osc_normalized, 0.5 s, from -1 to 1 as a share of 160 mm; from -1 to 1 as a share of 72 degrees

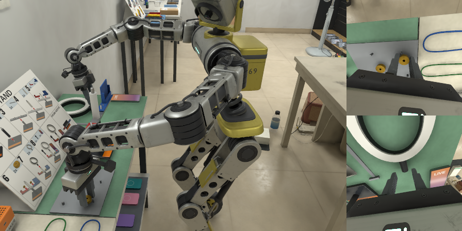R 548 -176 859, -25 5 -97, -19 -98 0, 40. L 496 392 831, -1 0 -100, 45 89 0, 27. Base. Camera 324 1006 1472, -11 -85 -52, -99 12 1

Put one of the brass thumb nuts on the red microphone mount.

[0.000, 0.000, 0.000, 0.000, 0.000, 0.000, 0.28, 0.071, -0.258, 0.472, 0.000, -0.004, -0.101, 1.00, 0.000, 0.000, 0.000]
